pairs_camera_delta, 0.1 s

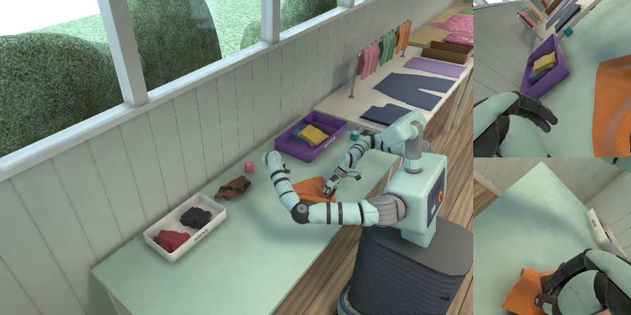R 468 191 1752, 0 82 57, -88 26 -38, 2, tips 17 35 103, 18 50 105, 4 47 104. L 220 83 1745, 8 75 66, -37 64 -68, 48, tips 12 -9 104, 18 -70 105, 3 -69 105. Base. Camera 1267, -5 -80 -59

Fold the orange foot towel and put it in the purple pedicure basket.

R: position x=+14 y=+11 z=-16 rotation rx=-0.3 ry=-4.6 rz=-3.5 grip=-2 thumb thumb_x=-2 thumb_y=+12 thumb_z=-5 index index_x=+0 index_y=-10 index_z=-4 middle middle_x=+0 middle_y=-3 middle_z=-1 | L: position x=+5 y=-2 z=+6 rotation rx=+0.1 ry=+2.0 rz=+1.5 grip=+1 thumb thumb_x=+0 thumb_y=+0 thumb_z=+0 index index_x=+0 index_y=+0 index_z=+0 middle middle_x=+0 middle_y=+0 middle_z=+0 | base forward=+0 left=+0 turn_left=+0.0
